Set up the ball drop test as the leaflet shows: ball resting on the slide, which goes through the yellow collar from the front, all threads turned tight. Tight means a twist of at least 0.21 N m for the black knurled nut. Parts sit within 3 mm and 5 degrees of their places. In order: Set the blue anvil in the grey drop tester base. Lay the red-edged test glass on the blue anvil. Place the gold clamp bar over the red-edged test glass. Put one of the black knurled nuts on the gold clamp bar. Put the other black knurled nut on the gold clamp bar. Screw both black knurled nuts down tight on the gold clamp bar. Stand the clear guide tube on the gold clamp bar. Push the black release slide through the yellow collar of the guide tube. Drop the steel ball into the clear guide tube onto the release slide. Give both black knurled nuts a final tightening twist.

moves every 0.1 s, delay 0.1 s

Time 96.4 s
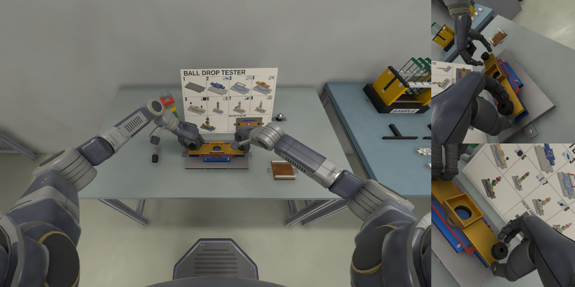C556 R528666358500600500466500594044t515517624i524576625m506577625r490540566l479539559e594609279 L474666358505600502400505508032t515478624i523431626m506430625r490457556l478458551e412600296 E500556

Li500495500m500496500r500502507l501502505
Lr500501504l500501503
L500499498500497500500m500499500
L500500499500482501500r500500502l500500502
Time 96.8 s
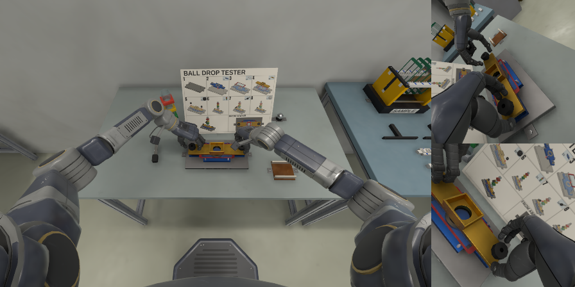C556 R528666358500600500466500594044t515517624i524576625m506577625r490540566l479539559e594609279 L474666358505600502400505509044t515482624i523423626m506424625r490460562l479460556e412600296 E500556

L499502500499466502500
L499500499499460501500r500500502
L500499498499459501500r500500502l500500502e488513475
L501498499499460501500r500500502e501523474
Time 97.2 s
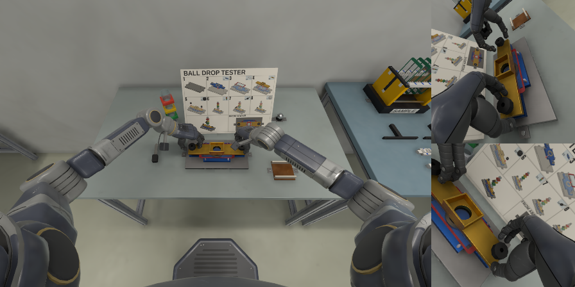C556 R528666358500600500466500594044t515517624i524576625m506577625r490540566l479539559e595609279 L474667358502600502406502467044t515483624i523423626m506424625r490460564l478460558e405603288 E500556

L502498500499460500500
L500499500499459500500l501501501e516525480
L499499500499459501500
R499500501 L500500503499469501500
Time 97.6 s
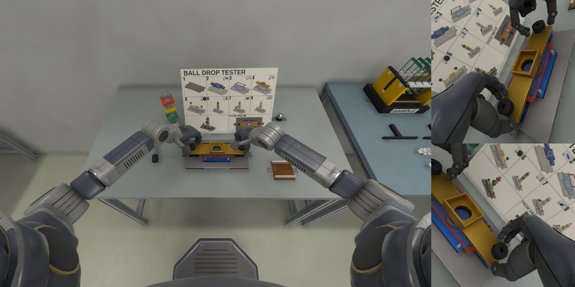C556 R528666358500600500466500594044t515517624i524576625m506577625r490540566l479539559e594609279 L474666358501600501441501419044t515483624i523423626m506424625r490460566l478461560e408613277 E500556

R497502503 L502502505
R490502505 L498502511
R481501507 L491501517500500500500
R481500511 L493500521
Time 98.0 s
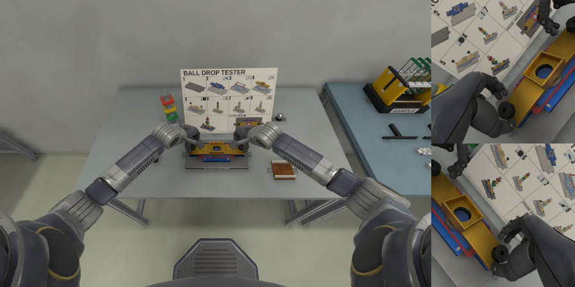C556 R526667360500600500466500594045t515516625i524576625m506577625r490540566l479539559e592609282 L474667361500600500465500406047t516485625i523423626m506424625r490460566l479461560e413617277 E500556

R487499517t501505500 L501500522t499493500
R498499521t501507500 L512500517t500491500
R510499520t499508499 L520500508
R519499511t497507499e507493502 L522499497t504493500e508498509
